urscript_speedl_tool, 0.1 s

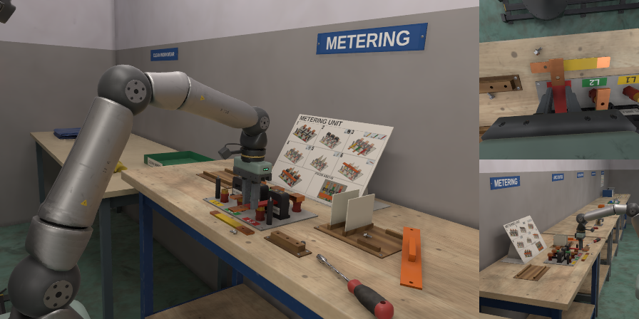R 43 325 973, -1 100 0, -59 0 81, 24. Base. Camera 385, 1 21 98, 100 -4 0

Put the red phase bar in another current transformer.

speedl(in_tool([-0.100, 0.001, 0.002, 0.00, 0.00, 0.00]), a=5)
rq_move(252)
set_base([0.000, 0.000, 0.00])
